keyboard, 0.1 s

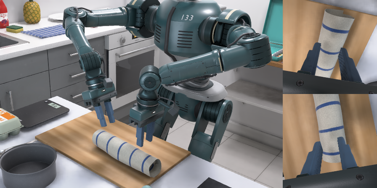R -99 573 1086, 28 93 -25, -66 0 -75, 29. L 26 575 973, -4 100 3, -66 -1 -75, 33. Base. Camera 692, 1 40 92, 100 -3 0

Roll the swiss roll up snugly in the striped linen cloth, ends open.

R> d2 r11 w13 z34 L> d9 r11 w7 z30
